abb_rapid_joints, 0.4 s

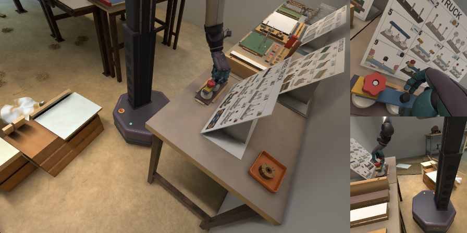R joints 15 80 31 115 23 -55 -39, 453 110 900, 0 0 -100, 100 0 0, 33, tips 15 23 125, 23 71 126, 6 70 125, -10 40 66, -22 39 59. Torso joints 926. Base. Camera 794 -542 1412, -40 48 -78, 61 77 17
MoveAbsJ [14.6,79.8,30.5,115.3,22.9,-54.7,-39.1], vmax, fine, tool0;
g_MoveTo 32.8;
Set_thumb [15.3,22.7,124.6];
Set_index [23.3,70.6,125.6];
Set_middle [6.0,70.4,125.5];
Set_ring [-9.8,40.1,65.8];
Set_little [-21.6,39.3,59.2];
Set_torso [925.7];
Set_base [0.0,0.0,0.0];

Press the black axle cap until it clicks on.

MoveAbsJ [14.4,80.8,30.2,114.7,22.3,-54.9,-38.9], vmax, fine, tool0;
g_MoveTo 32.9;
Set_thumb [15.4,22.3,124.2];
Set_index [23.3,70.7,125.6];
Set_middle [6.0,70.5,125.8];
Set_ring [-9.9,40.0,65.8];
Set_little [-21.3,39.3,59.2];
Set_base [-0.1,-0.1,0.0];
